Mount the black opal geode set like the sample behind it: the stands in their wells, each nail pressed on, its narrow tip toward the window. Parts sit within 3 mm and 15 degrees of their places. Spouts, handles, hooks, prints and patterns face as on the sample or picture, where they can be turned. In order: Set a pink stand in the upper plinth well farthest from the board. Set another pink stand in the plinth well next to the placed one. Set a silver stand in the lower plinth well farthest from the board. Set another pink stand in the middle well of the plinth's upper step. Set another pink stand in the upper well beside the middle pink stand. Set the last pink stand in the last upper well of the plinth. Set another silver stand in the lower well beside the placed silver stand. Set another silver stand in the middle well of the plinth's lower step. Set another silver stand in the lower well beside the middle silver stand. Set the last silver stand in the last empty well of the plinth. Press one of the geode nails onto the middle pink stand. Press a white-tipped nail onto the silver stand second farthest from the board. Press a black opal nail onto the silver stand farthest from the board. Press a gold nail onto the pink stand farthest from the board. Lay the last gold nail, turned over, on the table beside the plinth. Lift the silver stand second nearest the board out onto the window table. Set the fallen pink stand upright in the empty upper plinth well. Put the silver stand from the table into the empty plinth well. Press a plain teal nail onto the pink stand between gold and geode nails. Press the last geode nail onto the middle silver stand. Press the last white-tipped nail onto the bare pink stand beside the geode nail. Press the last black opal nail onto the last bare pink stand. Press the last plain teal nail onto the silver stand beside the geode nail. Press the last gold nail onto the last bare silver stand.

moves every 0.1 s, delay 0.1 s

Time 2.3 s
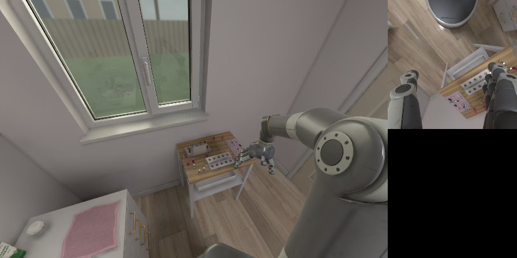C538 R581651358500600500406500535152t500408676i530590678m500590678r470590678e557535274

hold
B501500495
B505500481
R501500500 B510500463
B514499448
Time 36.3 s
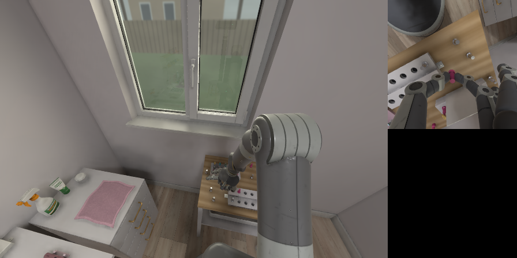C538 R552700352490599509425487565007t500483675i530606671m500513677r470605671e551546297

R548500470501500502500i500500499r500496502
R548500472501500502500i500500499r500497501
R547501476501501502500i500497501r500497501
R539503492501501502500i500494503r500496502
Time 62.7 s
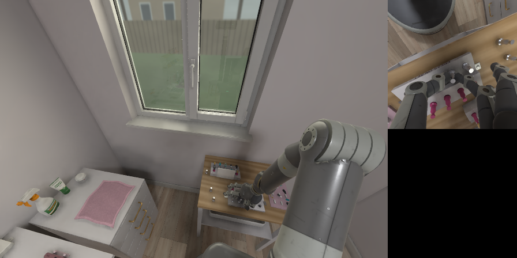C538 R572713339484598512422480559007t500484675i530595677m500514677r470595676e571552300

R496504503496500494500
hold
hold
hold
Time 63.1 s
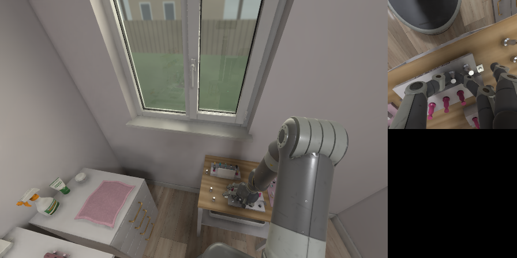C538 R571714339490599508421488560007t500484675i530595677m500515677r470595676e564553304

Rt500508497m500486494r500499500
Rt500503499m500495498r500499500
Rt500499500m500501500r500501500
Rt500498500m500502500r500501500
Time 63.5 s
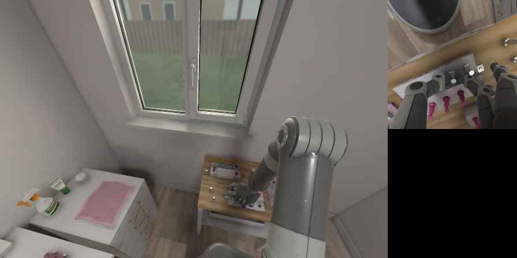C538 R571714339490599508421488559010t500483675i530595677m500516678r470595676e564553304

Rt500496500m500503500
Rt500495500m500504500
Rt500489500i500514492m500509500r500514492
Ri500517491r500517491
Rt500491501i500517490r500517490
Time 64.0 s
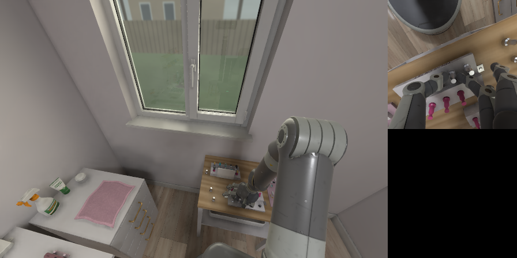C538 R571714339490599508421488559025t500475675i530605671m500524678r470606671e564553304

Rt500494501i500516489r500516489
R500499500t500495501i500511491r500512491
R500493500t500495501i500510491r500510492
R500485500t500497501i500506495
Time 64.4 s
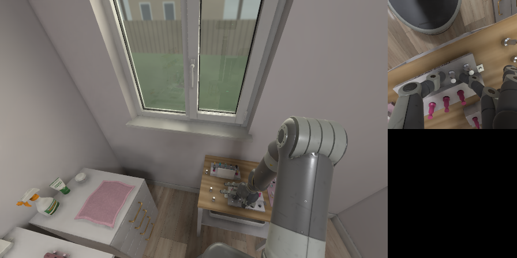C538 R571714339490599507421488559032t500471675i530619662m500526678r470621660e563552303

R497476500t500501500
R493473501
R479480502499500499500
R465491503
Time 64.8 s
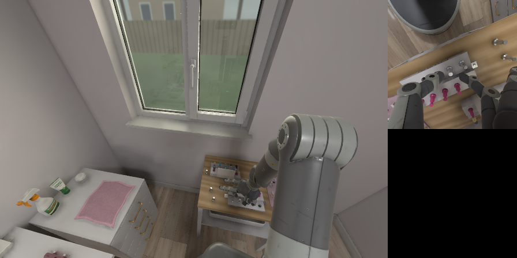C538 R567703340491599508421488559033t500470676i530625657m500526678r470624657e555545296

R453498504498500498500t500501500
R446500505498500498500
R443500505498499498500
R447501505499499498500i500500499
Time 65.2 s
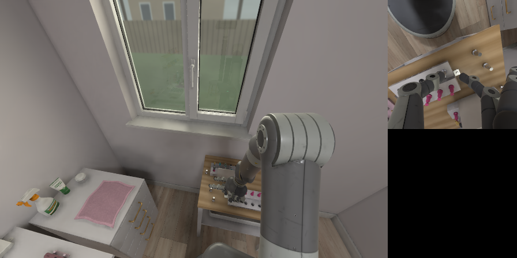C538 R548702341493600505420491560032t500471676i530624657m500526678r470624657e539545296

R458505504499500499500
R471510503i500501499
R485511502500500500500i500505496
R495508501i500505496
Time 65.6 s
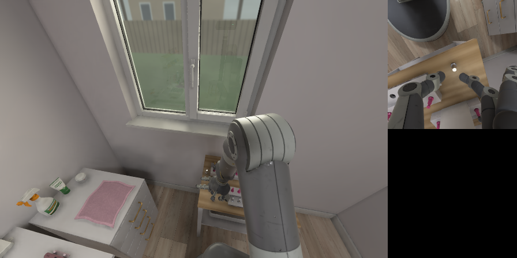C538 R531705343495600504420494560032t500471676i530621660m500526678r470624657e529548298

Ri500503497
R501501500
hold
hold
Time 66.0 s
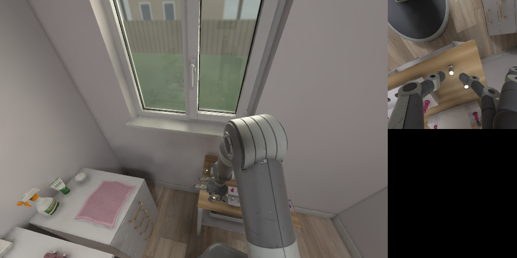C538 R531707343495600504420494560032t500471676i530623659m500526678r470624657e529549299

R501504500t500504500i500502498m500497500
R502509500t500505500m500496500
R502516501
R501519500t500505500i500503497m500496500
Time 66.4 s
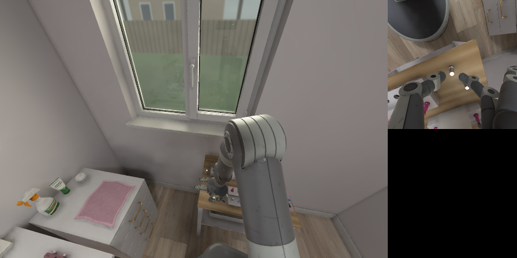C538 R531710343495600504420494560026t500474676i530621660m500524678r470624657e530551302

R500515500t500505500m500496500
R500508500500500500500m500496500
Rt500505500m500496500
Rt500504500m500496500
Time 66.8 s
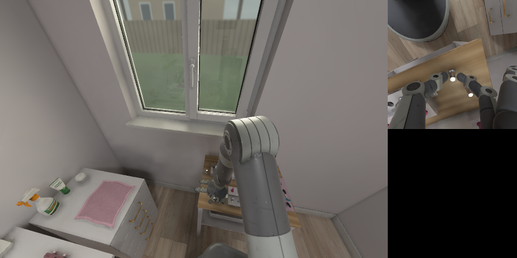C538 R531715343495600504420494560016t500479676i530621660m500519678r470624657e531554306

Rt500504500m500496500
Rt500504500m500496500
Rt500504500m500496500
R500499500t500502499m500496498
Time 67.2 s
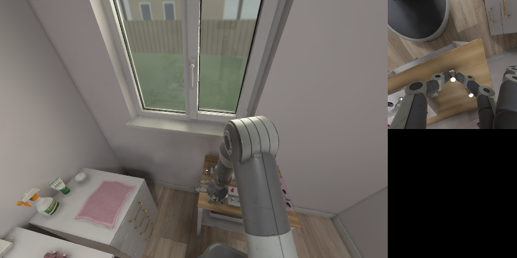C538 R531715343495600504420494560010t500483676i530621660m500516678r470624657e531554306

R500492500t500507497i500500499m500488495r500497503
R503483499t500511494i500496503m500481491r500493506
R514476495501500501500t500512495i500493505r500491508
R527476491501501502500t500512495i500494504m500481492r500492507e517481479
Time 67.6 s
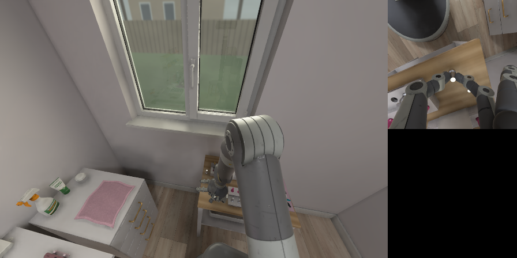C538 R536707342494600505420492560007t500484675i530611668m500514677r470618663e533549300

R541484486501502503500i500496502r500492506e523486484
R550493483502502503500r500493505e528491492
R553498482502502503500i500502499r500494504e529495496
R551500483502502503500r500494504e528498498
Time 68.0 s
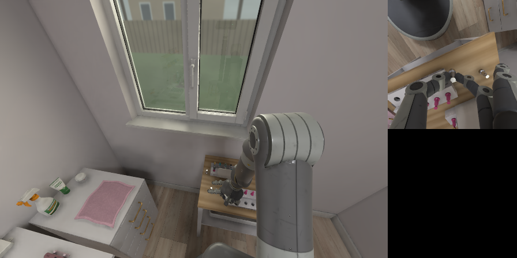C538 R554704336490599508422488562007t500484675i530604673m500514677r470610669e545545295

R549501484502502502500e533500497
R550501484502502502500r500496502e538500496
R547500489502502502500e534502497
R539500499501502502500r500498501e524505501
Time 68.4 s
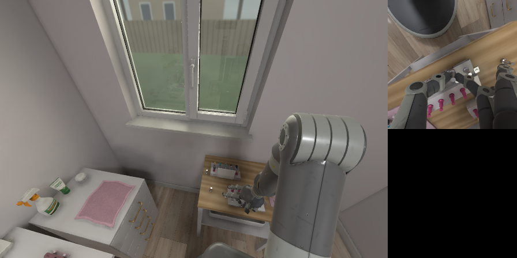C538 R577704330486598512425482564007t500484675i530608670m500514677r470604672e560545294

R525503511501501501500r500496502e513508508
R512508521
R504511519
R500510510r500496502
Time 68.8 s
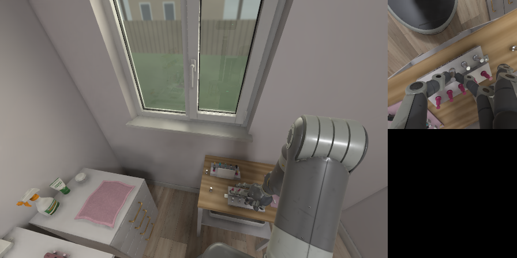C538 R582707336485598512426481564007t500484675i530608670m500514677r470601674e564549299

R499506503
hold
hold
Rr500498501
hold
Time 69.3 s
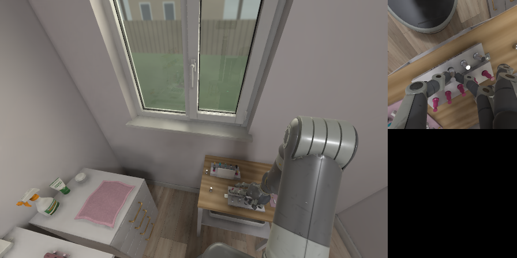C538 R582709337486598513426481564007t500484675i530608670m500514677r470597676e565550300

hold
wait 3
R501505501501500502500
R501509501502500503500
R502508501
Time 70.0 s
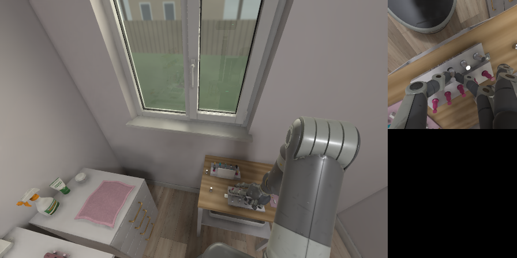C538 R582712337483598514426478564007t500484675i530608670m500514677r470597676e568552301

R501504500
R500502499
R501502498500500499500
R499504500497500496500
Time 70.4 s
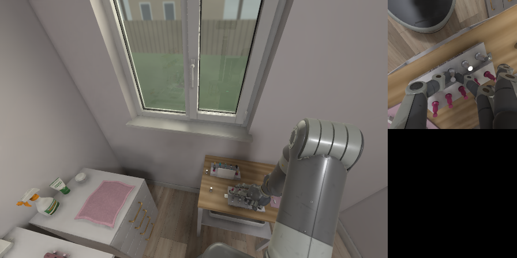C538 R583713337484598514426478564007t500484675i530608670m500514677r470597676e570553301

R496505503494500493500
R496504503
R499502501498500498500
hold
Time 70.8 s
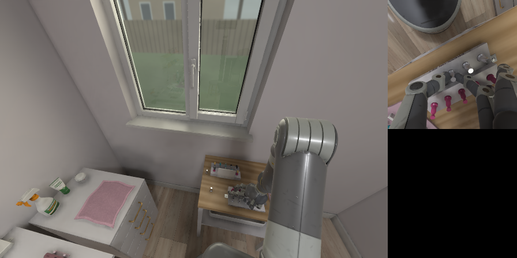C538 R582714338490599508425487565007t500484675i530608670m500514677r470597676e562554306

hold
hold
hold
Rt500506498m500490496
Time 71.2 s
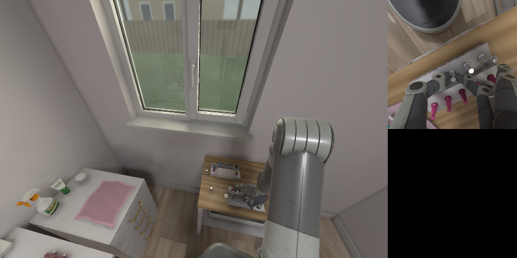C538 R582714338490599508425487565007t500484675i530608670m500514677r470597676e561554306

Rt500500499m500499500
R500500500t500498500m500501500
Rt500497500m500502500
Rt500496500m500503499
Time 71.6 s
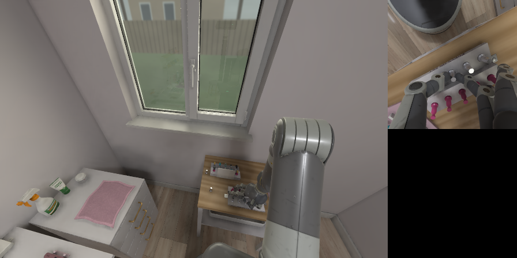C538 R582714338490599508425487565011t500482675i530608670m500516678r470597676e562554306

Rt500491500i500505497m500508500r500508496
Rt500490500i500510492m500509500r500516491
Rt500492501i500511492r500521487
Ri500510492r500518487
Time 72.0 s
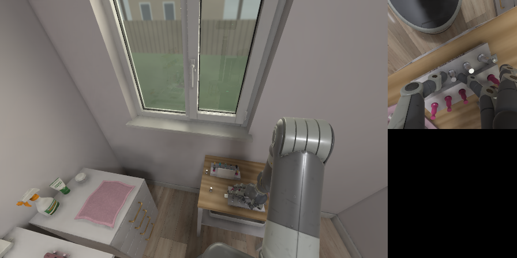C538 R582714338490599508425487565027t500474675i530615665m500525678r470611668e562554306

Rt500497501i500508493r500512490
R500495500t500497501i500506495r500505496
R500487500t500497501
R498478501r500506494
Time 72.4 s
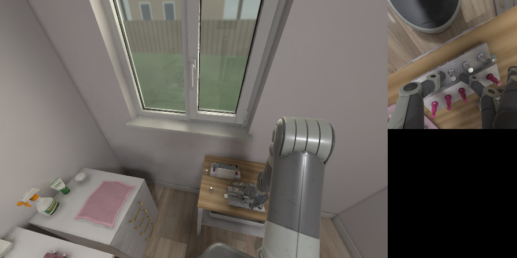C538 R582710338490599508425487565031t500471676i530624657m500526678r470620661e560552304

R495472502t500499500r500505496
R484476506t500500499r500505496
R469488511499500499500e469494495
R456497517498500498500t500501500i500500499r500502498e462500502
